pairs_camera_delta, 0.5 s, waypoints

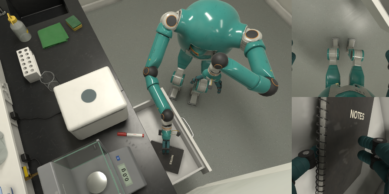R 120 319 1343, -1 91 41, -8 41 -91, 49, tips 0 -33 145, 12 33 147, -12 33 146. L 320 -60 1170, -1 42 91, -95 -29 13, 126, tips 0 75 145, 12 -74 147, -12 -74 147. Camera 1398, 1 -43 -90

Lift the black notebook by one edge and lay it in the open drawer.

R: position x=+1 y=+4 z=+10 grip=-1 thumb thumb_x=+0 thumb_y=+2 thumb_z=+0 index index_x=+0 index_y=+0 index_z=+0 middle middle_x=+0 middle_y=+0 middle_z=+0 | L: position x=+0 y=+0 z=+0
